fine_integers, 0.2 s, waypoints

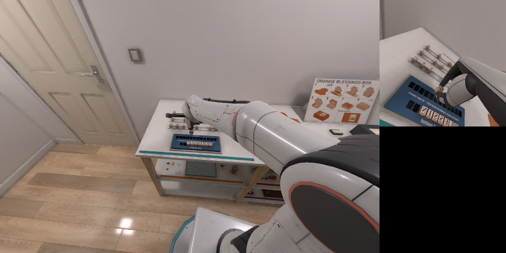R 535 308 89, 2 -1 -100, 98 19 2, 6, tips 22 45 176, 22 83 178, 10 64 89, -14 60 80, -31 59 73. Base. Camera 20 179 633, 69 19 -70, 27 -96 0
53542,30808,8883,19940,24046,96,649,2155,4532,17644,2239,8269,17801,952,6354,8916,-1441,6004,7988,-3100,5937,7277,0,0,0

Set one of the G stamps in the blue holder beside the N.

49622,32002,8899,19972,24138,-55,0,2256,5527,17407,2352,7327,17501,945,6350,8894,-1474,6053,7954,-3041,5928,7276,0,5,0
